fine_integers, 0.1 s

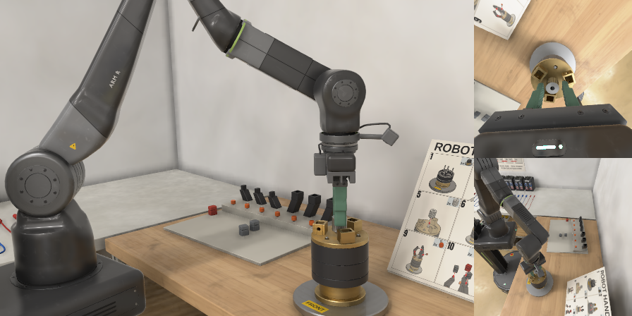R 405 -403 171, 0 0 -100, -82 -58 0, 36. Base. Camera -393 -896 466, 72 67 -19, 67 -74 -4
40478,-40285,17096,-27862,14470,60,3625,0,0,0

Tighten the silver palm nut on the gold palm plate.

40477,-40292,17093,-27850,14489,57,25,-14,-13,-1
